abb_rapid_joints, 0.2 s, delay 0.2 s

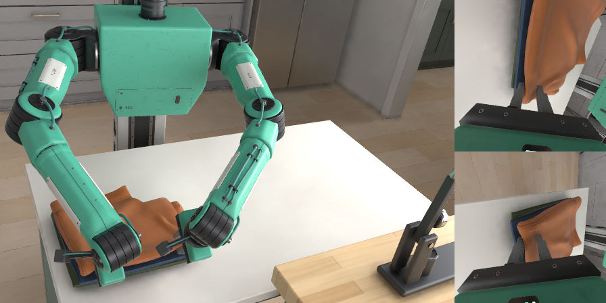R joints 91 14 -114 43 -61 112 -73, 670 -214 62, -62 -11 -78, -77 -14 63, 27. L joints 87 -2 -104 38 129 -104 -40, 637 -22 60, -62 -11 -77, -76 -12 63, 26. Torso joints 564. Base. Camera 1495 -277 885, -79 31 -53, 30 95 12
T_ROB_R: MoveAbsJ [90.6,14.3,-113.7,42.7,-61.2,111.8,-73.4], vmax, fine, tool0;
T_ROB_R: g_MoveTo 26.6;
T_ROB_L: MoveAbsJ [86.7,-1.7,-104.4,38.4,129.1,-104.0,-40.2], vmax, fine, tool0;
T_ROB_L: g_MoveTo 25.9;
Set_torso [563.7];
Set_base [0.0,0.0,0.0];

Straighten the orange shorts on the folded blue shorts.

T_ROB_R: MoveAbsJ [91.2,13.9,-113.5,41.8,-62.1,110.4,-74.0], vmax, fine, tool0;
T_ROB_L: MoveAbsJ [87.4,-2.3,-104.6,37.1,127.6,-103.6,-41.0], vmax, fine, tool0;
Set_base [0.0,-0.2,0.0];
